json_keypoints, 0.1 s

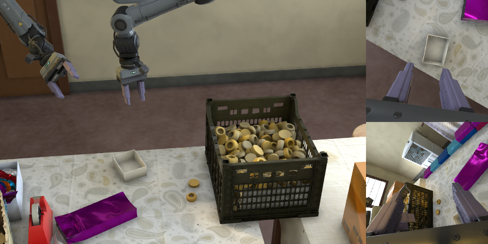R 365 -298 365, 83 47 -28, 12 -66 -74, 80. L 376 -71 301, 13 5 -99, 37 -93 0, 44. Camera 1982 -47 1284, -82 7 -56, 10 100 -1
{"right": {"points": [264.5, -354.4, 398.9, 358.6, -264.8, 402.0, 370.8, -330.5, 328.1]}, "left": {"points": [359.6, -77.2, 419.4, 387.3, -100.3, 300.6, 363.9, -40.8, 300.7]}}

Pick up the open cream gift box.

{"right": {"points": [264.5, -354.4, 380.9, 358.5, -264.7, 384.0, 370.8, -330.5, 310.1]}, "left": {"points": [360.0, -77.9, 401.4, 387.8, -101.2, 282.6, 364.4, -41.6, 282.7]}}
